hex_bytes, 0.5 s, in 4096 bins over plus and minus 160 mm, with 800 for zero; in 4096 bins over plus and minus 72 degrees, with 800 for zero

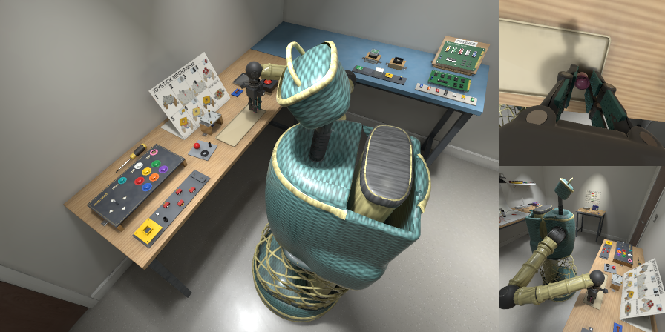R -14 939 1163, -1 100 0, 66 1 75, 24. Base. Camera 980, -4 79 61, 100 5 0

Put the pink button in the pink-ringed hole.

8098027558018007F9FFF800800800
